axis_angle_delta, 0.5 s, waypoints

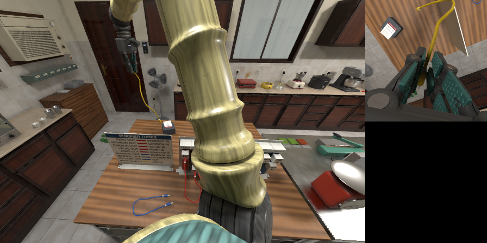R 771 -493 672, 0 0 -100, 13 99 0, 14. Base. Head -54 36. Camera 102 -71 844, 48 -65 -59, -81 -59 0

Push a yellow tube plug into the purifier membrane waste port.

position: 3.6 3.9 3.9; rotation: -0.01 0.01 -1.00 18.4; gripper: 0.0
base: 0.0 0.0 0.0
